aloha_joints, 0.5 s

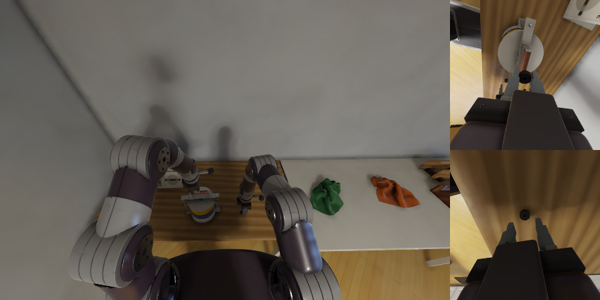R joints -11 58 31 80 -1 12 -86, 432 -121 68, -2 -1 -100, 99 12 -2, 44. L joints -8 13 37 101 1 19 103, 440 135 289, 18 -3 -98, 98 11 17, 26. Torso joints 896. Base. Camera 26 -1 956, 72 -1 -70, -2 -100 0
[-0.139, 0.223, 0.653, 1.758, 0.018, 0.324, 1.796, 0.27, -0.183, 1.014, 0.543, 1.394, -0.013, 0.206, -1.497, 0.46, 0.896, 0.000, 0.000, 0.000]

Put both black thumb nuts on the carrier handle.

[-0.019, 0.246, 0.607, 1.739, 0.001, 0.496, 2.465, 0.00, -0.184, 1.013, 0.543, 1.395, -0.014, 0.205, -1.495, 0.46, 0.896, 0.000, 0.000, 0.000]
